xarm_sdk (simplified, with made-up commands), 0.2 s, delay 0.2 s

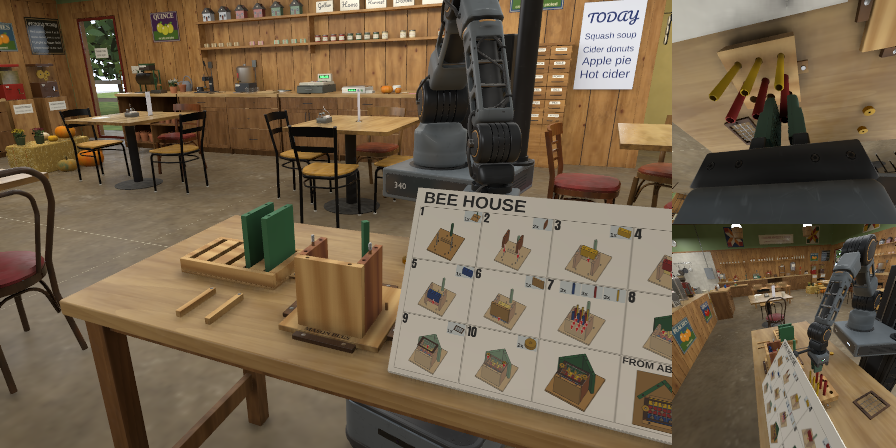R 398 271 137, 0 0 -100, 24 -97 0, 12. Base. Camera 1210 562 468, -74 -59 -33, -62 78 -3
arm.set_servo_cartesian([398.5, 271.0, 137.2, -179.8, 0.1, 13.7])
arm.set_gripper_position(110)
base.move(0.0, 0.0, 0.0)

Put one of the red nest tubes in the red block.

arm.set_servo_cartesian([402.6, 261.7, 190.6, -179.8, 0.0, 16.7])
arm.set_gripper_position(91)
